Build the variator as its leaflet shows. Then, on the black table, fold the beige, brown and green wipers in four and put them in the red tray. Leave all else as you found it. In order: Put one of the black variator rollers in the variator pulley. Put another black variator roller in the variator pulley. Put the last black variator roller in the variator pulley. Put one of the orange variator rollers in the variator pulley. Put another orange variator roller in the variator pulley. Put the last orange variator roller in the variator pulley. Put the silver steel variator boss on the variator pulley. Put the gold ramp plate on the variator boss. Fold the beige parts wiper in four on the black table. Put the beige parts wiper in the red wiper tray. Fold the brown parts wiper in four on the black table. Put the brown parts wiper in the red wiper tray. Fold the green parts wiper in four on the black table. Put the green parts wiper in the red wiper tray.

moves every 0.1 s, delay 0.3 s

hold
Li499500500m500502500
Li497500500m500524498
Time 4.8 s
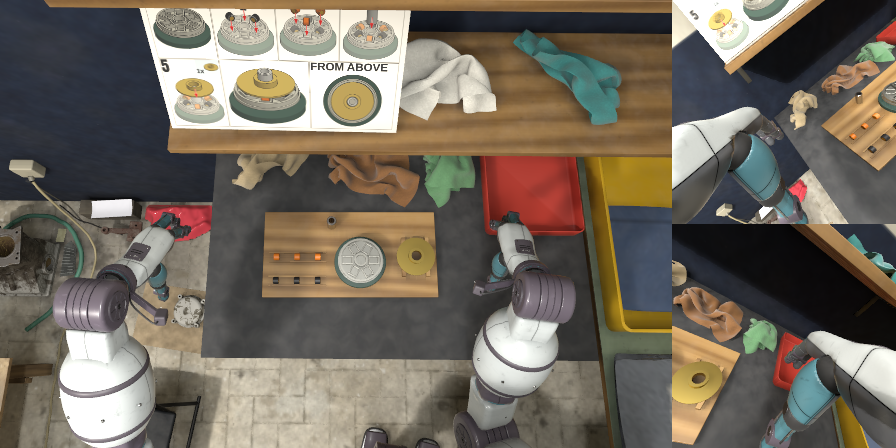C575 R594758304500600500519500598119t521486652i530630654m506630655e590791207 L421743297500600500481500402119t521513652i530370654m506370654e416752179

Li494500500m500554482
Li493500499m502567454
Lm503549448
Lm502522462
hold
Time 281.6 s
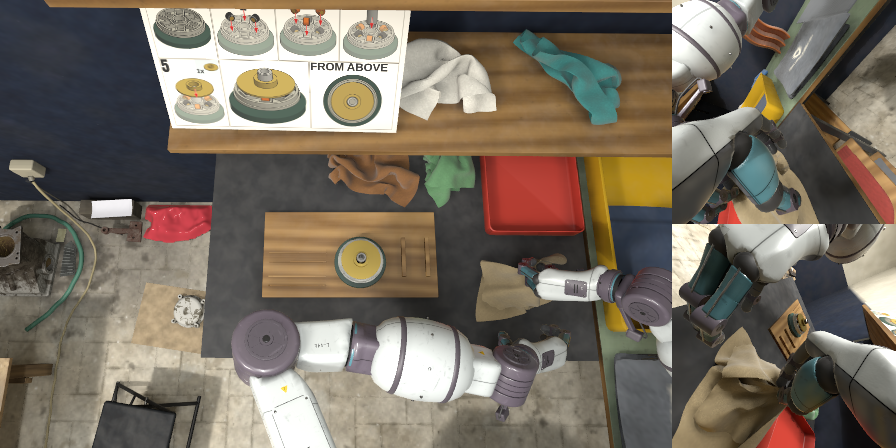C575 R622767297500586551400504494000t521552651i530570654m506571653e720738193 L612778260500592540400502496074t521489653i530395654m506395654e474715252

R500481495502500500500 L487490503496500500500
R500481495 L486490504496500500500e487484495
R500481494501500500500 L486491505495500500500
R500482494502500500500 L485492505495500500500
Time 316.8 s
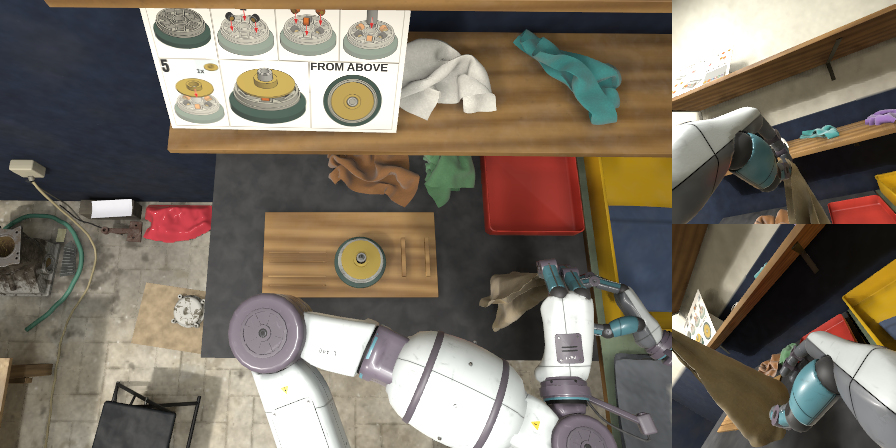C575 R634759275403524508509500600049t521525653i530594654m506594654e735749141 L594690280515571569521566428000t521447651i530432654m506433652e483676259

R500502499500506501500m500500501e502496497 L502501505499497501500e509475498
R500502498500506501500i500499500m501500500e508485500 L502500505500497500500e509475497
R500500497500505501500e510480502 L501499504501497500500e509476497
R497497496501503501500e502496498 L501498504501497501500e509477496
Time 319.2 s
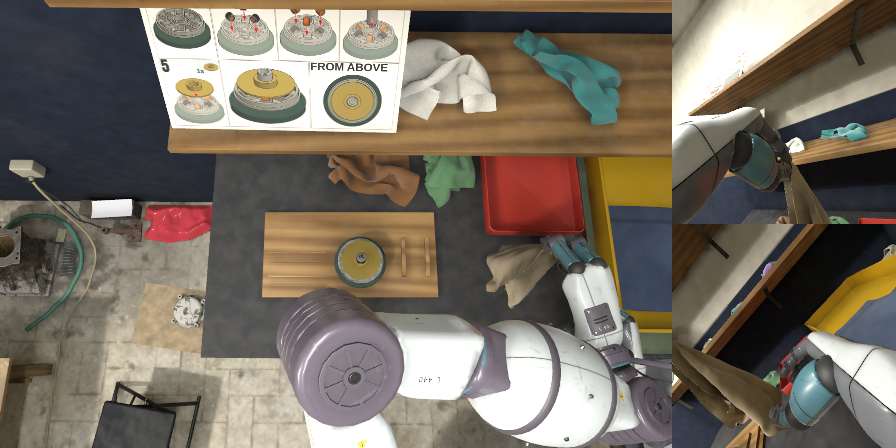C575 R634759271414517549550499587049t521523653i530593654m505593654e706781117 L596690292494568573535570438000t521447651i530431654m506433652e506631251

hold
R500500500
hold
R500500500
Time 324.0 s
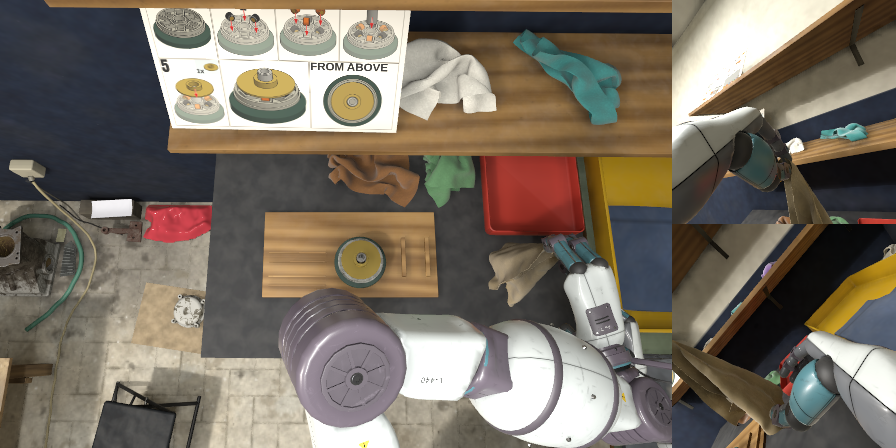C575 R635759271414516549550499587049t521523653i530593654m505593654e740740135 L597690292494568573535570438000t521447651i530431654m506433652e506631251

hold
hold
hold
hold
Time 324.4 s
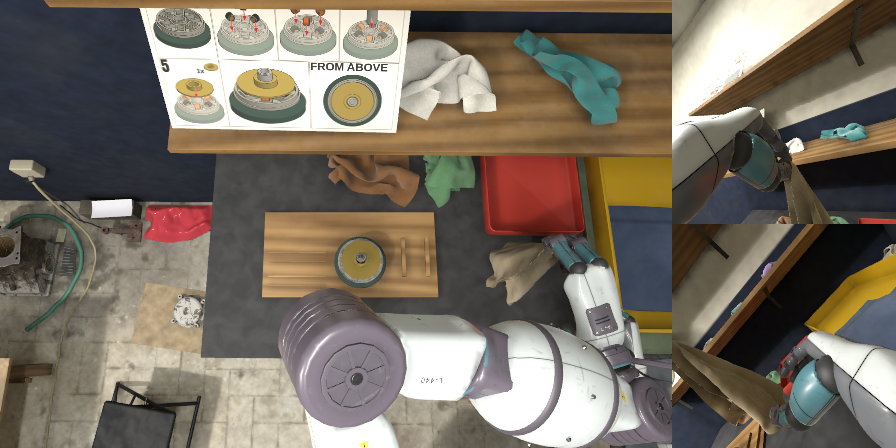C575 R635759271414516549550499587049t521523653i530593654m505593654e739740135 L597690292494568573535570438000t521447651i530431654m506433652e506631251

hold
hold
hold
hold
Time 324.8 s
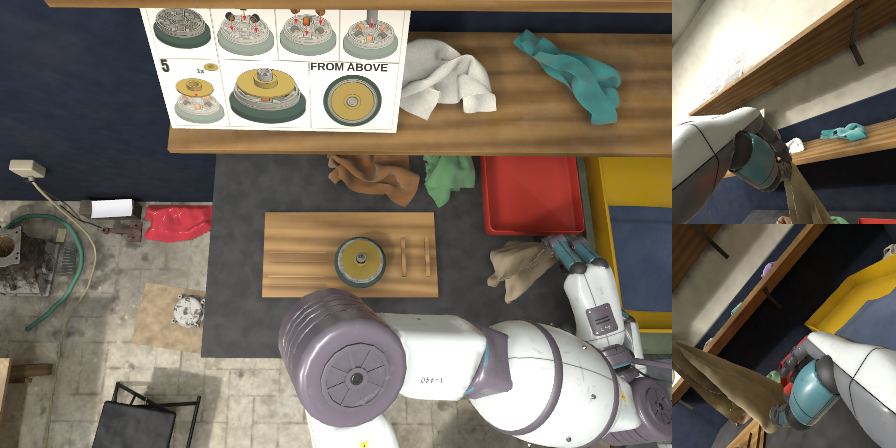C575 R635759271414516549550499587049t521523653i530593654m505593654e739740135 L597690292494568573535570438000t521447651i530431654m506433652e506631251

hold
hold
hold
hold
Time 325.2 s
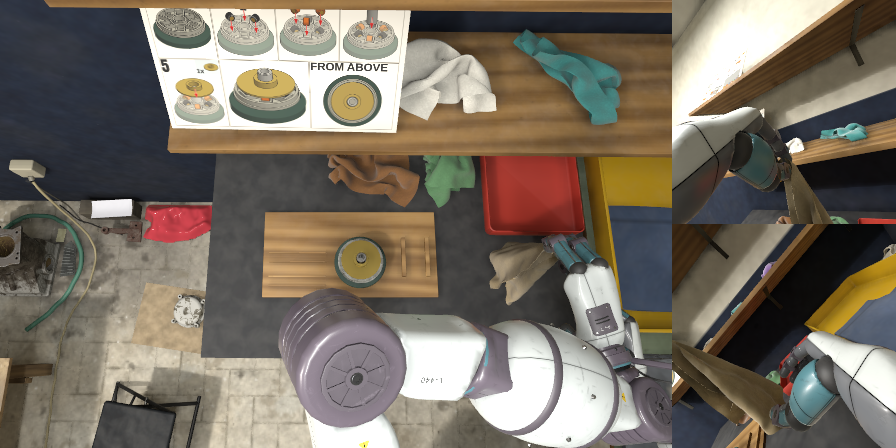C575 R635759271414516549550499587049t521523653i530593654m505593654e739740135 L597690292494568573535570438000t521447651i530431654m506433652e506631251

hold
hold
L503500502500497500500e511492498
L505500504501495501500e523483494
L510500505501492502500e537473490
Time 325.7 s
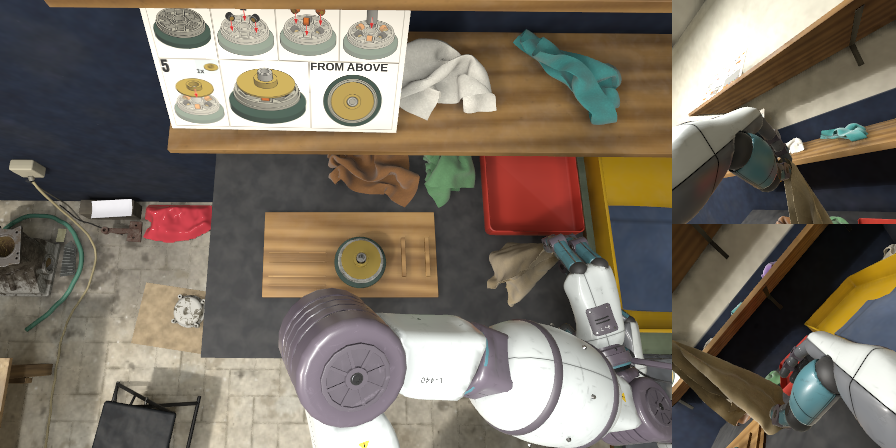C575 R635759271414516549550499587049t521523653i530593654m505593654e739740135 L597690292494568573535570438000t521447651i530431654m506433652e506631251

L512500506501489502500e545471487
L513499507501488502500e550471485
L512501508501488502500e549476485
L512499508501488502500e548480485
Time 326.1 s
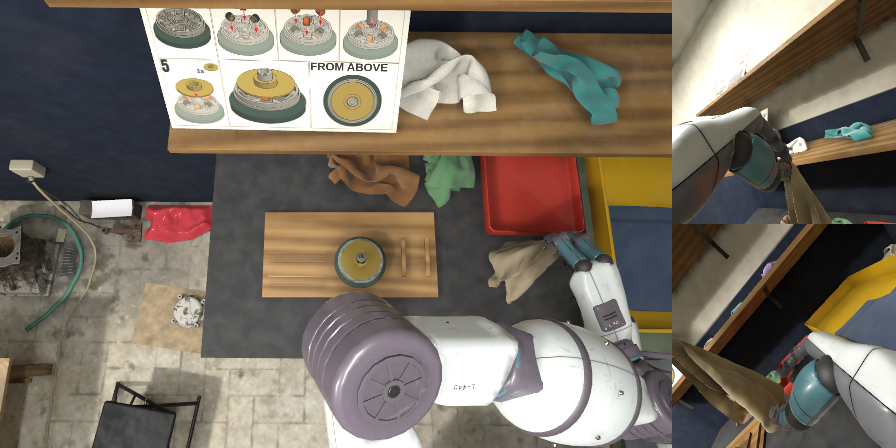C575 R634759271414516549550499587049t521523653i530593654m505593654e739740135 L599690294485567573540571443000t521447651i530431654m506433652e518622248

L511500508501488502500e547485485
L512500508501488502500m501502500e546489485
L512499508501488502500e545493486
L512500508501488502500e544495486
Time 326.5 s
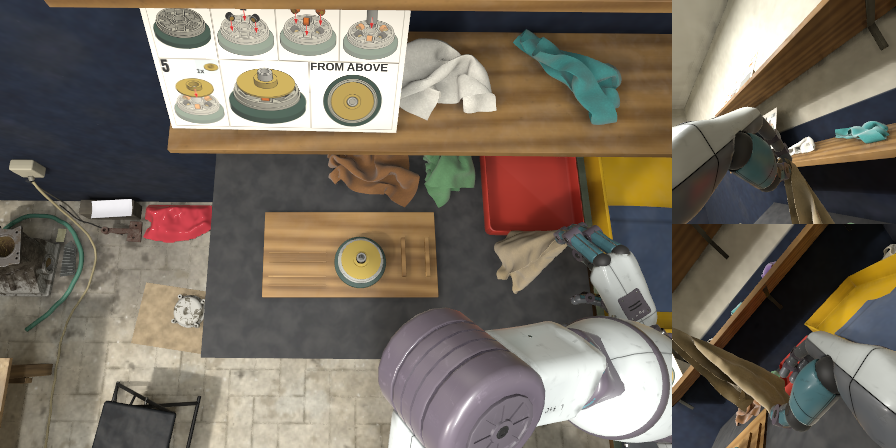C575 R634759271414516549550499587049t521523653i530593654m505593654e739740135 L603690297473566571547573450000t521447651i530431654m506433652e533615244

L512500509501488502500t502487495e543497486
L512501509501488502500e543501487
L511500508501488502500e540502487
L509500507501490502500e533503489
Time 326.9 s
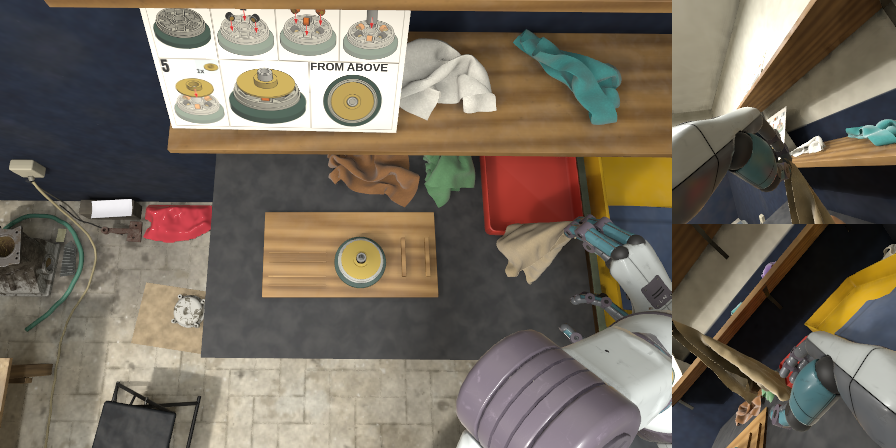C575 R635759271414516549550499587049t521523653i530593654m505593654e739740135 L607690300460563566552575460000t521447651i530431654m507433652e550611238

L507500505501493502500m500502499e525504492
L504500503501496501500e515502495
Le508501497
L500500501
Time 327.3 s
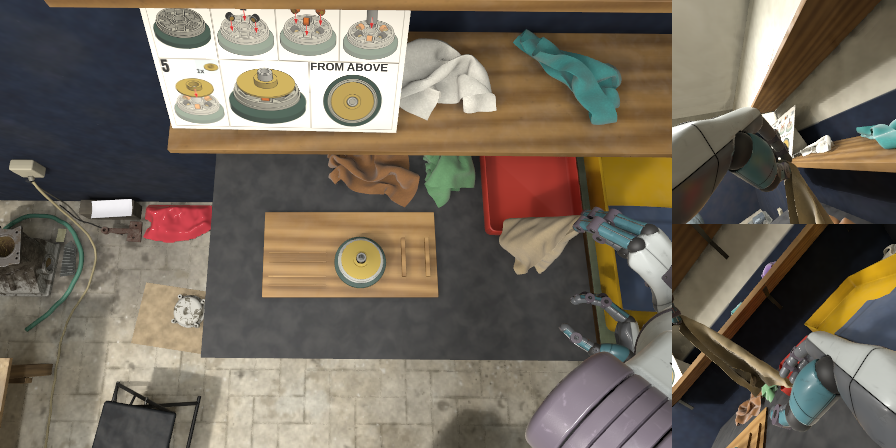C575 R635759271414516549550499587049t521523653i530593654m505593654e739740135 L610690303448561560556577469000t521447651i530431654m507433652e566612233

L500501500
hold
hold
hold
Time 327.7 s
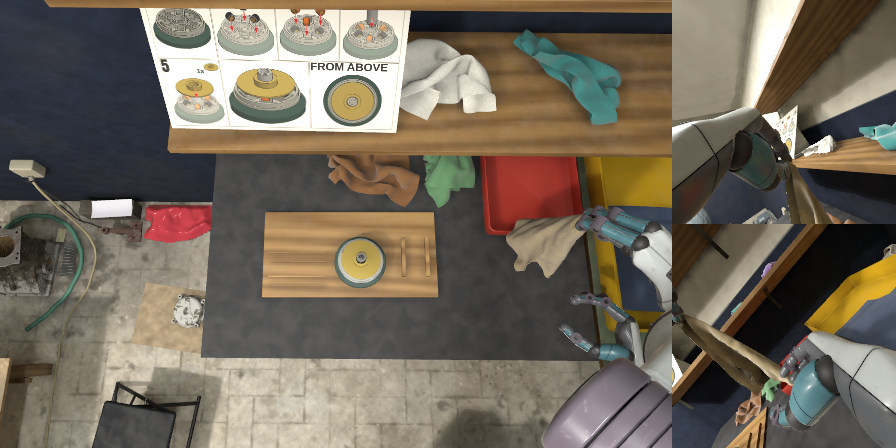C575 R634759271414516549550499587049t521523653i530593654m505593654e739740135 L611690303446561559556578471000t521447651i530431654m506433652e570613232

hold
hold
hold
hold
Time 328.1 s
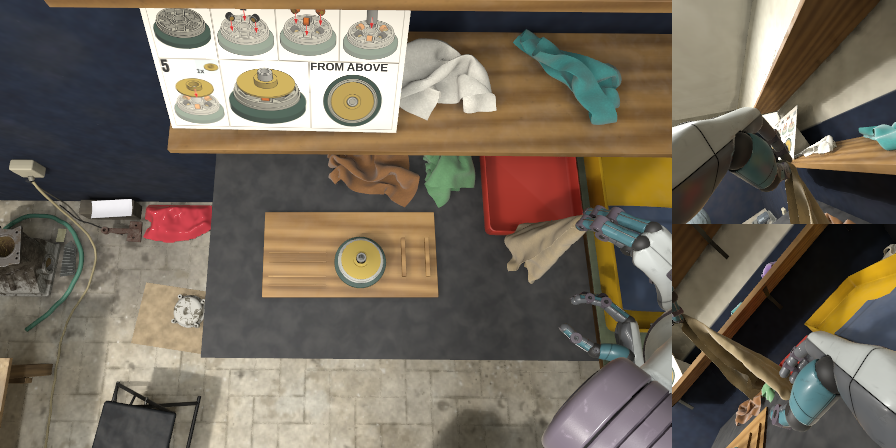C575 R635759271414516549550499587049t521523653i530593654m505593654e739740135 L611690303447561559556578471000t521447651i530431654m506433652e570613232

hold
hold
hold
hold
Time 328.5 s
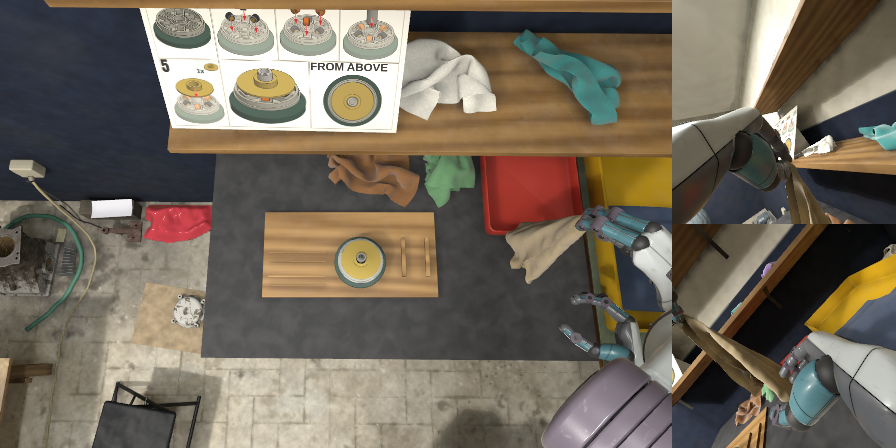C575 R635759271414516549550499587049t521523653i530593654m505593654e739740135 L611690303447561559556578471000t521447651i530431654m506433652e570613232

hold
hold
hold
hold
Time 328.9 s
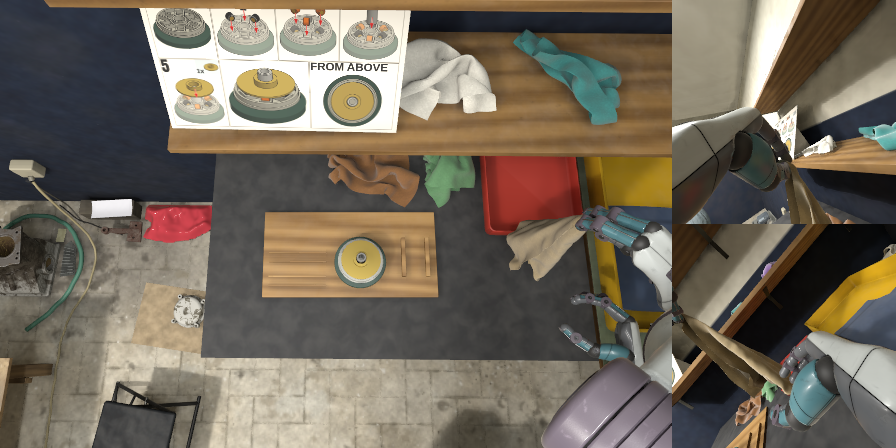C575 R635759271414516549550499587049t521523653i530593654m505593654e739740135 L611690303447561559556578471000t521447651i530431654m506433652e570613232

hold
hold
hold
hold
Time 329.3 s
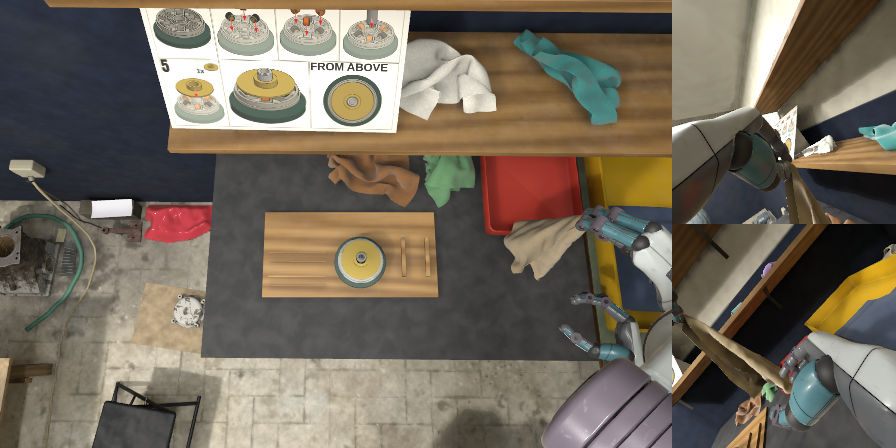C575 R635759271414516549550499587049t521523653i530593654m505593654e739740135 L611690303447561559556578471000t521447651i530431654m506433652e570613232

hold
hold
hold
hold
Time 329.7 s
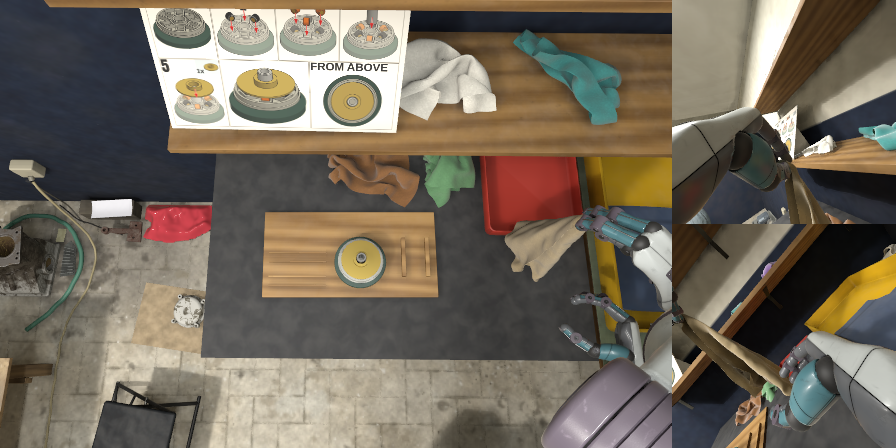C575 R635759271414516549550499587049t521523653i530593654m505593654e739740135 L611690303447561559556578471000t521447651i530431654m506433652e570613232

hold
hold
hold
hold
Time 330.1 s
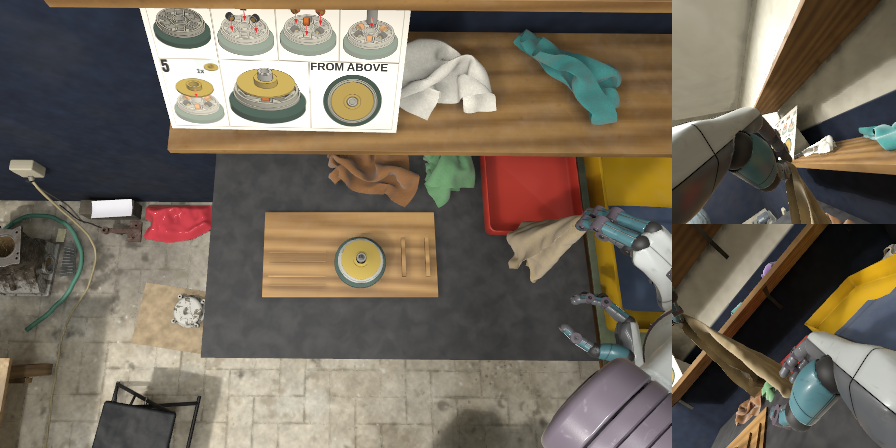C575 R635759271414516549550499587049t521523653i530593654m505593654e739740135 L611690303447561559556578471000t521447651i530431654m506433652e570613232

hold
hold
hold
hold
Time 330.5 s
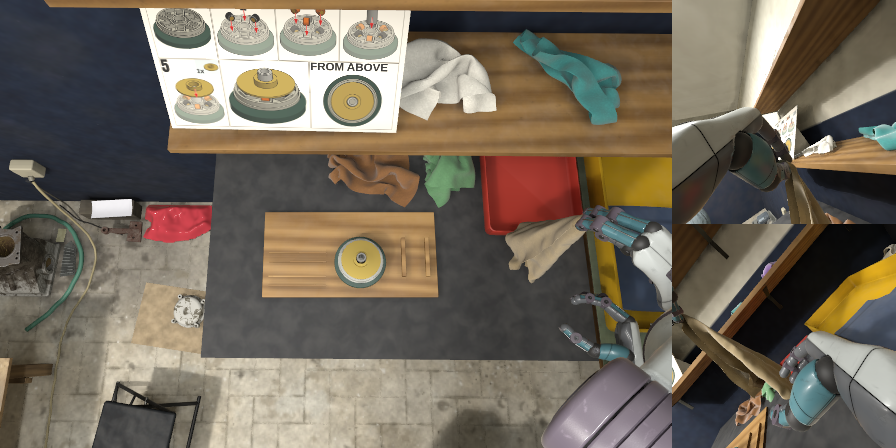C575 R635759271414516549550499587049t521523653i530593654m505593654e739740135 L611690303447561559556578471000t521447651i530431654m506433652e570613232

hold
hold
hold
hold
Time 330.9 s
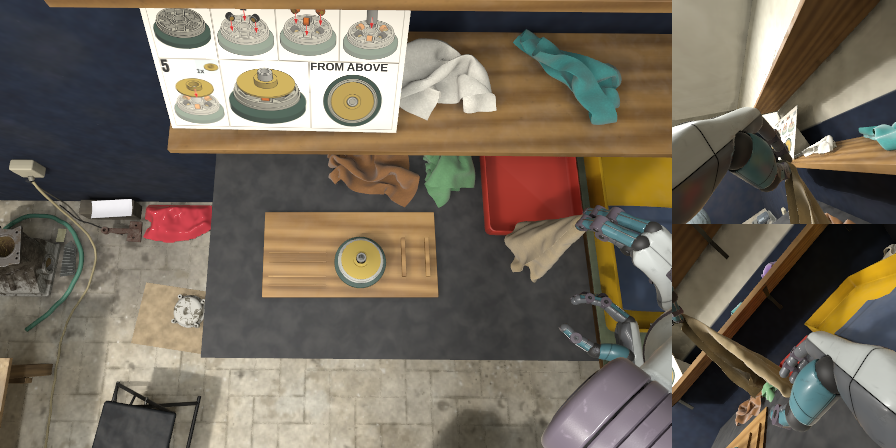C575 R635759271414516549550499587049t521523653i530593654m505593654e739740135 L611690303447561559556578471000t521447651i530431654m506433652e570613232

hold
hold
hold
R497498500500502500500t500501500i500499500m500498500
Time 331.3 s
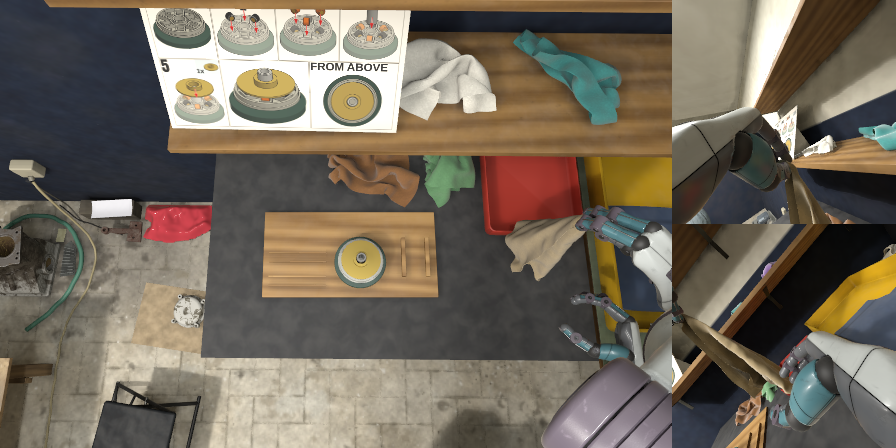C575 R635759271414516549550499587049t521523653i530593654m505593654e739740135 L611690303447561559556578471000t521447651i530431654m506433652e570613232

R493496501499505499500i500501500m501500500e498505506
R487493501498508498500t500506500i500497500m500498500e494511510
R484492502497511497500t500501500i500499500e489519513
R482492503497512497500i500499500m500499500e484527515
R482493503497513497500t501507499i500496500m500497500e481529519
R481494503497512497500t500501500i500499500m500499500e479529523
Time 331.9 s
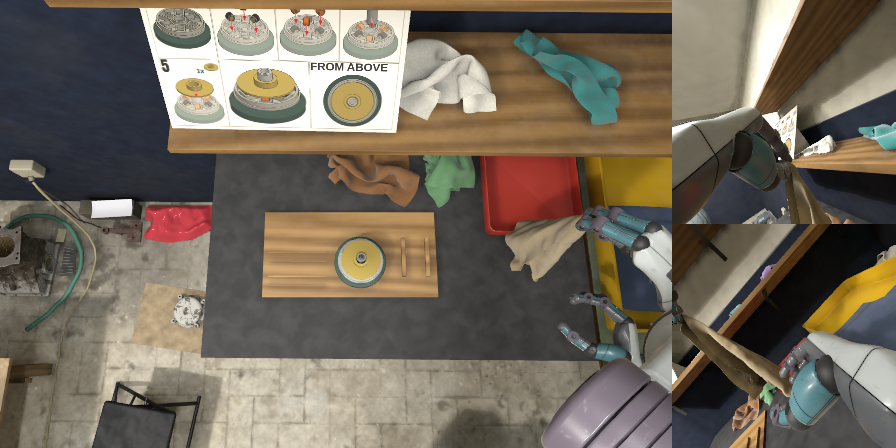C575 R632758271418518554555499584047t521525653i530592654m506592654e738742137 L611690303447561559556578471000t521447651i530431654m506433652e570613232

R481494504497512497500t500502500i500499500m500499500e476529526
R481497505497512497500t500506499i500495499m500497499e472531528
R481497506497513497500t500501500i500497500m500497500e468532529
R481498507497513497500t500503500m500499500e465532531
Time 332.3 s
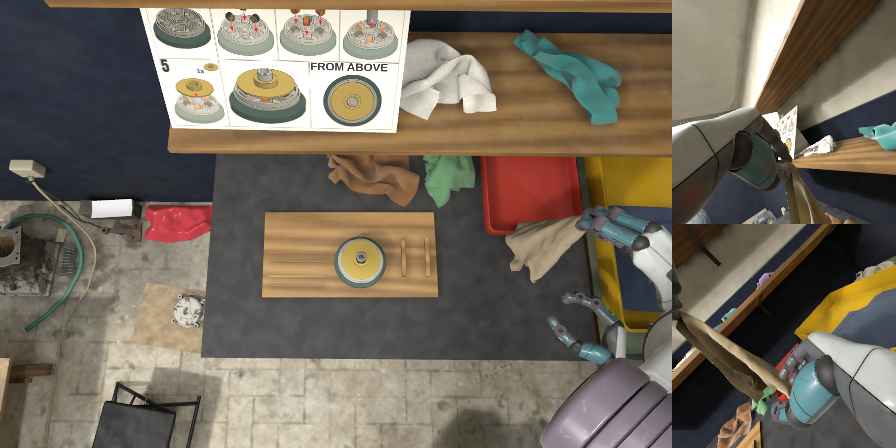C575 R626755273429523566568500573039t522529653i530589654m506590654e732752144 L611690303447561559556578471000t521447651i530431654m506433652e570613232

R482498509497513498500t500497501i500502501
R482499512497513498500i500501500m500499500
R482499514496513498500m500499500
R482498516497513498500t500499500e455523536
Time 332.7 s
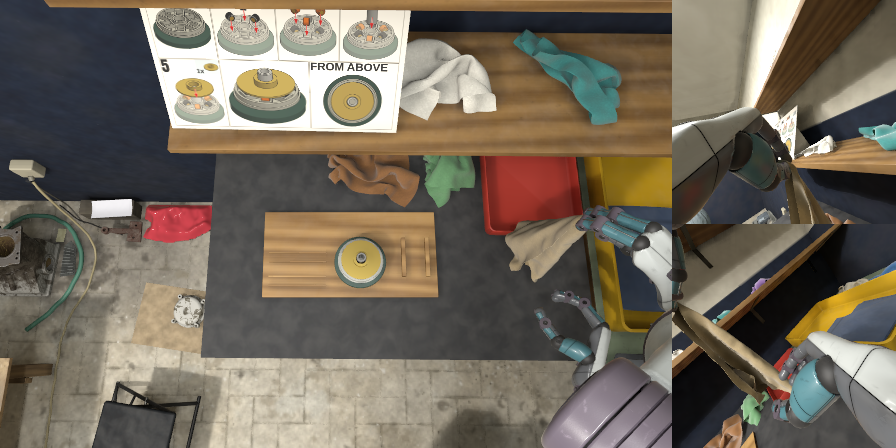C575 R619754275442529576579500561035t522531653i530586654m506587654e720765155 L611690303447561559556578471000t521447651i530431654m506433652e570613232

R483498516497512498500e457518535
R486499514498510498500e463514529
R489500511498508499500e471510522
R493500507499505499500
